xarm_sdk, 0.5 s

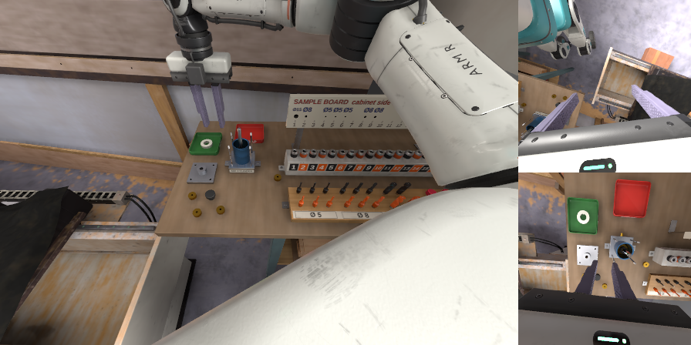R 579 -110 203, 1 0 -100, -52 -85 0, 34. L 318 305 345, 0 0 -100, 0 100 0, 128. Base. Head -26 50. Camera 139 -35 489, 57 -29 -77, -45 -90 0
right.set_servo_cartesian([579.4, -109.9, 203.5, 180.0, -0.4, -31.5])
right.set_gripper_position(226)
left.set_servo_cartesian([318.0, 304.9, 344.6, -179.9, 0.0, -179.9])
left.set_gripper_position(850)
base.move(0.0, 0.0, 0.0)
head.move(-26.5, 50.1)

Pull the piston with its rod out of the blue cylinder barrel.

right.set_servo_cartesian([569.6, -178.5, 214.9, 179.8, -0.1, -35.0])
left.set_servo_cartesian([318.0, 305.1, 344.6, -180.0, 0.0, -179.9])
base.move(0.1, 0.0, 0.0)
